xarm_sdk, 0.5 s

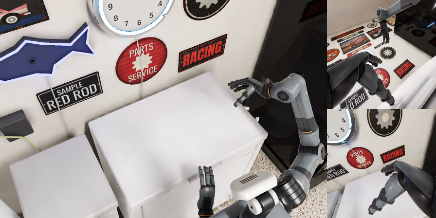R 497 -288 596, 29 73 -62, 86 -48 -16, 96, tips 17 -13 122, 29 106 124, 6 107 125, -18 107 121. L 339 -75 298, 86 -36 -37, -28 29 -92, 96, tips 17 13 122, 29 -106 123, 6 -107 125, -18 -107 121. Camera -89 385 1599, 53 -30 -80, -49 -87 0
right.set_servo_cartesian([497.1, -288.2, 595.8, -165.4, -50.2, 49.4])
right.set_gripper_position(850)
right.move_thumb(16.8, -12.7, 121.9)
right.move_index(29.1, 105.9, 123.5)
right.move_middle(5.6, 107.0, 124.6)
right.move_ring(-18.0, 106.8, 121.1)
left.set_servo_cartesian([338.7, -74.5, 297.8, -112.1, 8.4, -116.2])
left.set_gripper_position(850)
left.move_thumb(16.9, 12.6, 122.0)
left.move_index(29.1, -106.0, 123.5)
left.move_middle(5.6, -107.0, 124.6)
left.move_ring(-18.0, -107.0, 121.0)

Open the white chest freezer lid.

right.set_servo_cartesian([497.4, -288.7, 547.9, -165.4, -50.1, 49.4])
left.set_servo_cartesian([338.9, -74.8, 250.2, -112.1, 8.4, -116.2])
left.move_thumb(16.8, 12.6, 122.0)
left.move_index(29.1, -105.9, 123.5)
left.move_middle(5.6, -106.9, 124.6)
